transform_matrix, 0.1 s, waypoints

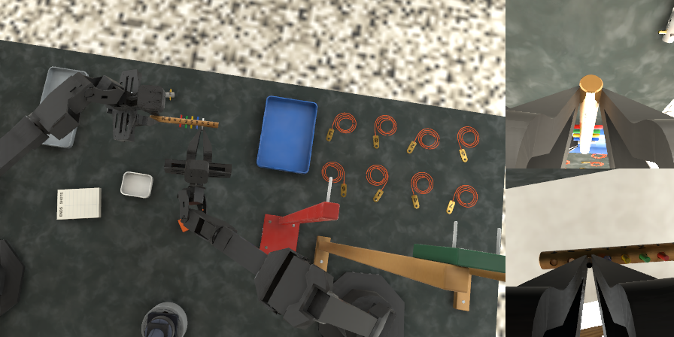R 460 -48 103, 99 4 -11, -2 99 12, 3. L 479 61 118, 2 -42 -91, 100 1 2, 13. Camera 247 -185 965, 16 1 -99, 9 -100 0
right matrix: -0.112 -0.023 0.993 0.460 0.118 0.992 0.036 -0.048 -0.987 0.122 -0.108 0.103; gripper: 0.003
left matrix: -0.001 1.000 0.025 0.479 0.909 0.011 -0.417 0.061 -0.417 0.022 -0.908 0.118; gripper: 0.013

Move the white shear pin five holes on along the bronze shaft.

right matrix: -0.112 -0.026 0.993 0.448 0.117 0.992 0.039 -0.048 -0.987 0.121 -0.108 0.105; gripper: 0.002
left matrix: 0.002 1.000 0.024 0.479 0.909 0.008 -0.418 0.060 -0.418 0.022 -0.908 0.118; gripper: 0.009
